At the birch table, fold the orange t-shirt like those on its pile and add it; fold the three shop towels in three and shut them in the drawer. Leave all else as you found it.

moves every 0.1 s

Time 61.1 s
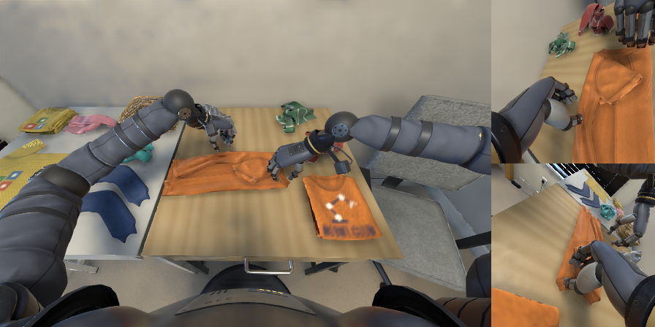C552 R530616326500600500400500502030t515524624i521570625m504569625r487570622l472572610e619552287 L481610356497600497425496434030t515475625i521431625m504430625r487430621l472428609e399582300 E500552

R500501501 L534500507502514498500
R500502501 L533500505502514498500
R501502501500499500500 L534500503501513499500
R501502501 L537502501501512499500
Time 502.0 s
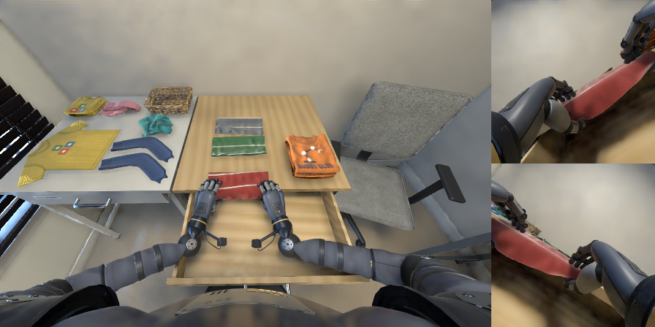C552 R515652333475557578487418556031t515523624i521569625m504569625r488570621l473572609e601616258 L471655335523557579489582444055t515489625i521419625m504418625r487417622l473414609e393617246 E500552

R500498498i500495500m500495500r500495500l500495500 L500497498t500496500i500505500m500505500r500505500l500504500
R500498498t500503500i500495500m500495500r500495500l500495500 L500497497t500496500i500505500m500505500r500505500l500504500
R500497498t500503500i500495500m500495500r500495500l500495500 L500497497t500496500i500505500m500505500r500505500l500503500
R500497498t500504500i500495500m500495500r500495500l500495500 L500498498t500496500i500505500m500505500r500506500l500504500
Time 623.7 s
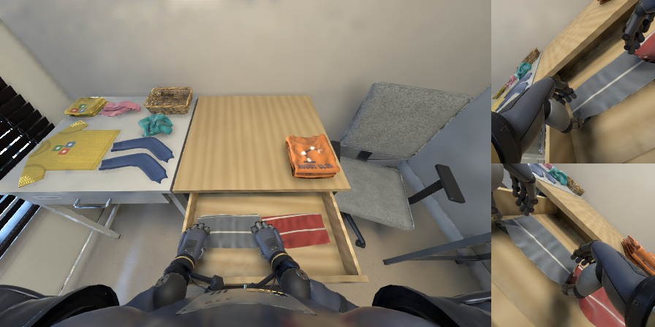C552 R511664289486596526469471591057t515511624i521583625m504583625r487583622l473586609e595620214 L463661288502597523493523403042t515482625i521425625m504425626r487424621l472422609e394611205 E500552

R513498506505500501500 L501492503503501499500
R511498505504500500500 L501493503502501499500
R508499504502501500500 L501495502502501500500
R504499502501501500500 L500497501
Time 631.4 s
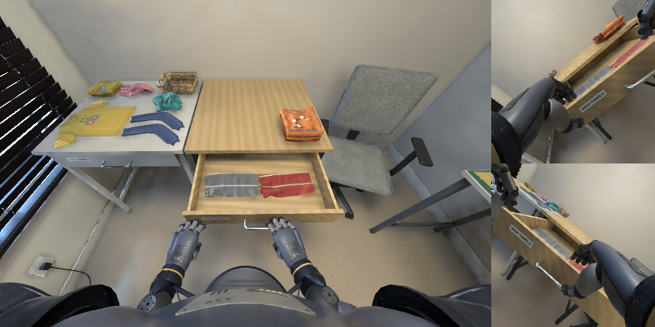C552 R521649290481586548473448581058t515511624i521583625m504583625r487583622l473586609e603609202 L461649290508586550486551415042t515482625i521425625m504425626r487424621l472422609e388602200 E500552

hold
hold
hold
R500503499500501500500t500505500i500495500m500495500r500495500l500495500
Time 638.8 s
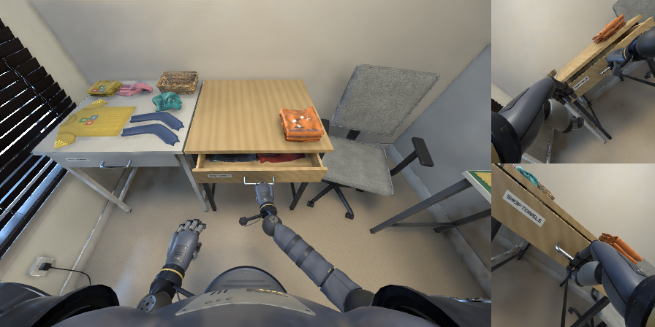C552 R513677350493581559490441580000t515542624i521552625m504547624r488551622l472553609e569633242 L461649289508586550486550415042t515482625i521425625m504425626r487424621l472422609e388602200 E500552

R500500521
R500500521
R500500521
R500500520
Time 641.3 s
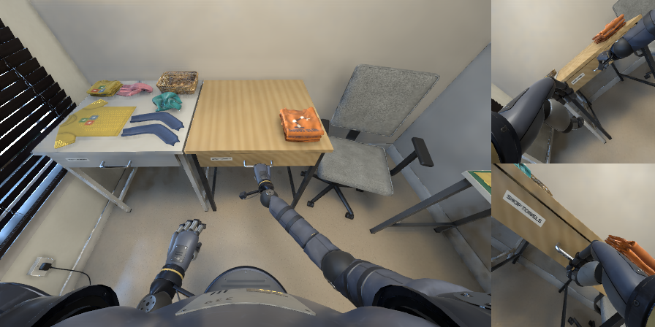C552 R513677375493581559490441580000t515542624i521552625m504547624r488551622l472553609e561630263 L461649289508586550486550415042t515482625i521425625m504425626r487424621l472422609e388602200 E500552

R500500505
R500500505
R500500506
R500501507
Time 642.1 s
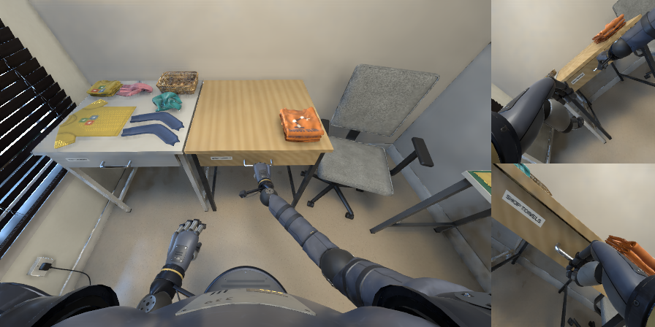C552 R513677376493581559491441580000t515541624i521552625m504546623r488550621l472553609e560629264 L461649289508586550486550415042t515482625i521425625m504425626r487424621l472422609e388602200 E500552

hold
hold
R500501501 Ll500499500
R500501497t500498500i500504501m500510503r499507502l499505501 Lt500509500i500491500m500491500r500491500l500491500
R500500491499500500500t499476503i501525504m498532506r498527505l496522503 Lt500517500i500483500m500483500r500484500l501486499
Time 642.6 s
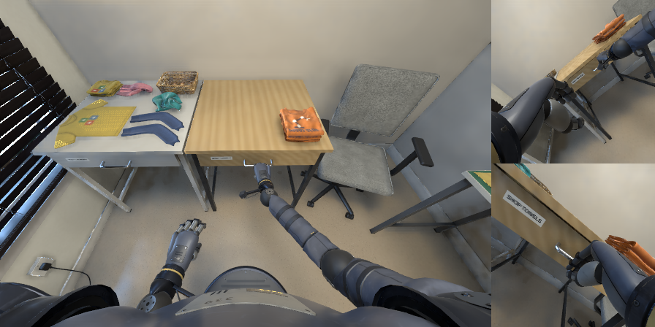C552 R513677375493581559491441580000t515540624i521554626m504551625r487554623l471556610e560629263 L461649289508586550486550415052t515486625i521420625m504420626r487419622l472417609e388602199 E500552

R501500484t500456501i502540502m498550503r498548502l498542497 Lt500524499i500476500m500476499r500479500l500482496
R502499480t500453498i499543498m499549500r500541500l500539494 Lt500522498i500481499m500478499r500480500l500484494
R503498480500499500500t500468496i499531495m501538496r500530497l503526491
R504496482499499500500i499522494m502526495r502520496l503512494 Li500494499r500492500
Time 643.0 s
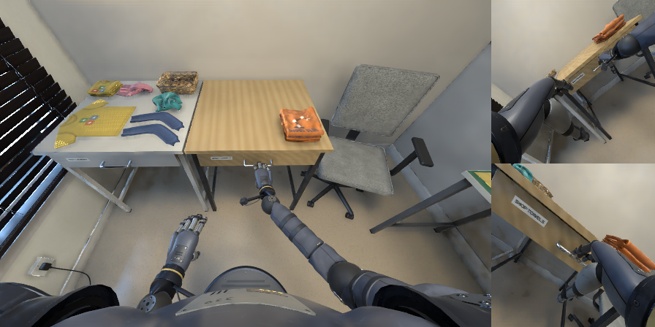C552 R514677366493581558490441581096t515491624i521603625m503605626r486601624l471599605e564631256 L461649289508586550486550415096t515511623i521397625m504395625r487396622l472398603e388602200 E500552

R506499479498499501500i500507497m502510497r502511496l502507496 Lm500498500r500496500l500498499
R506496479499498501500i500501500m501500500r501505498 Lt500501500
R508493479m500495502r500501499l500503498
R508492481499499500500m499496501e520498487 Ll500499500
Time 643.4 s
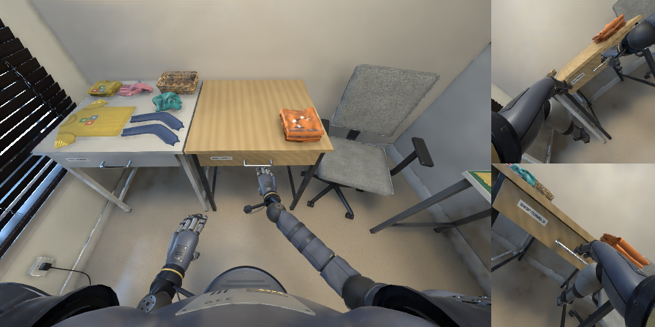C552 R517674357491582557489443581096t515488623i521605624m505608625r488608621l472603603e570632248 L461649289508586550486550415096t515513623i521394624m504394625r487393622l472397603e388602200 E500552

R509493482r500499500e520497489
R509493482499499500500 Ll500499500
R509492481
R509492481499499500500
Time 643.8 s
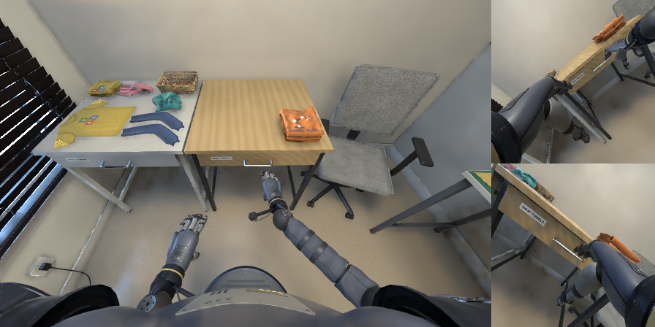C552 R520671349491583555488444582096t515488623i521606624m504606625r488607621l473602604e579630242 L461649289508586550486550415096t515513623i521394624m504394625r487393622l472396602e388602200 E500552

R510492482499499500500
R509492482499499500500
R509492482499499500500
R510491483499499501500
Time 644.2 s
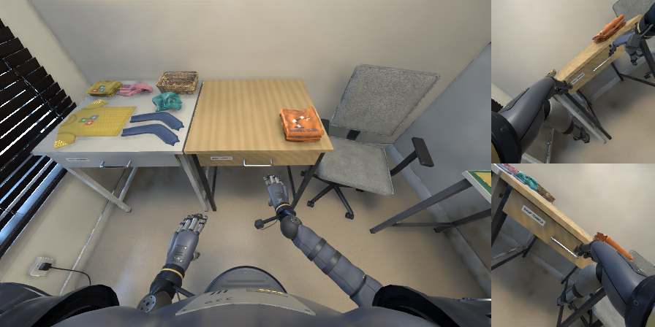C552 R525667340489584554487445583096t515488623i521606624m504606625r488607621l473602604e586628236 L461649289508586550486550415096t515513623i521394624m504394625r487393622l472396602e388602200 E500552

R510491483499499500500
R510492482499499500500e519490491
R510492483499499500500e519490491
R510492483498499500500
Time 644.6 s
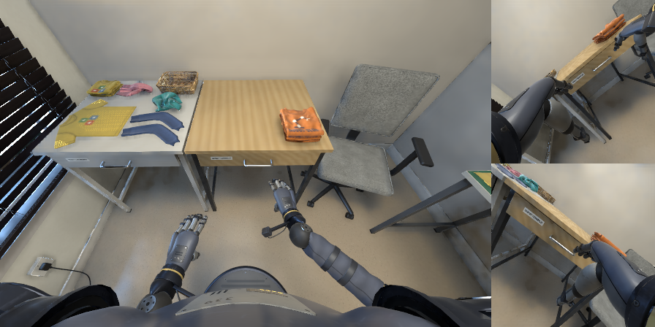C552 R529663332489585552486447583096t515488623i521606624m504606625r488607621l473602604e594624231 L461649289508586550486550415096t515513623i521394624m504394625r487393622l472396602e388602200 E500552

R510491483
R511491483499499500500
R511491483499499500500
R510491484499499500500
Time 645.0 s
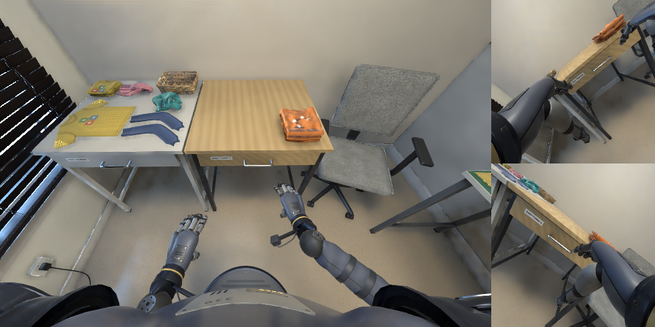C552 R534659325488585550485448584096t515488623i521606624m504606625r488607621l473602604e601619226 L461649289508586550486550415096t515513623i521394624m504394625r487393622l472396602e388602200 E500552

R508493487499499500500
R506495491499499500500
R503497496
hold
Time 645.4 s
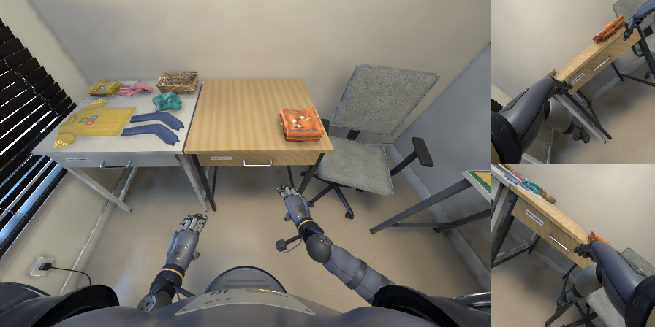C552 R536657321487586550484449584096t515488623i521606624m504606625r488607621l473602604e606616223 L461649289508586550486550415096t515513623i521394624m504394625r487393622l472396602e388602200 E500552

hold
hold
hold
hold
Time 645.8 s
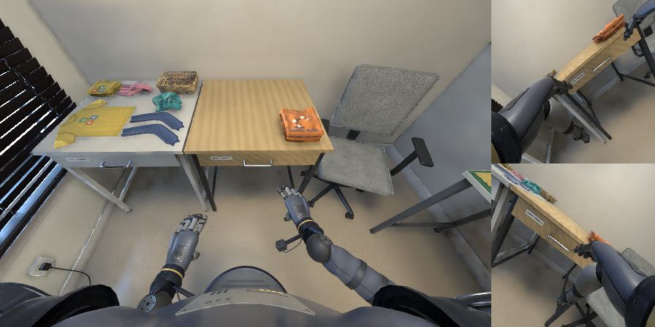C552 R536657321487586549484449584096t515488623i521606624m504606625r488607621l473602604e606616224 L461649289508586550486550415096t515513623i521394624m504394625r487393622l472396602e388602200 E500552

hold
hold
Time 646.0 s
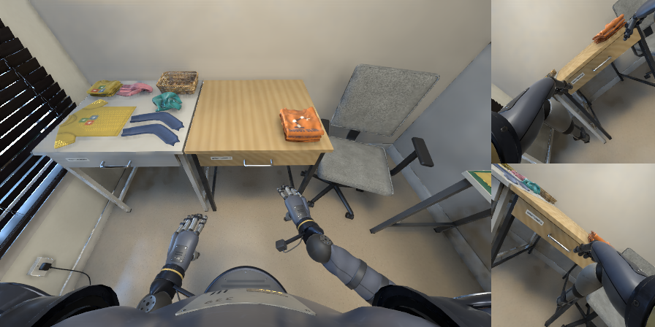C552 R536657321487586549484449584096t515488623i521606624m504606625r488607621l473602604e606616224 L461649289508586550486550415096t515513623i521394624m504394625r487393622l472396602e388602200 E500552

hold
hold
hold
hold
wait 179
done
